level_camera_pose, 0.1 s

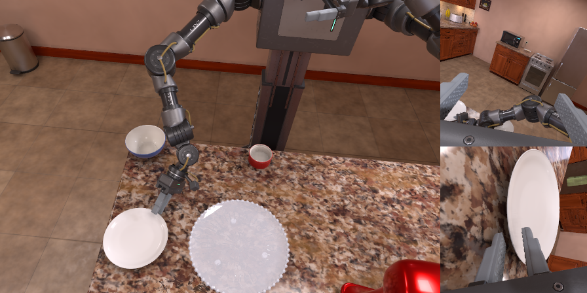R -165 927 489, -44 57 -69, -31 -82 -48, 22. L 214 346 757, -97 7 -23, -24 -12 96, 110. Camera 956, 3 77 64, 100 -4 0
R459732372456557431469418452022 L553587439403507477476488596110

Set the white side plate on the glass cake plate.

R459733372
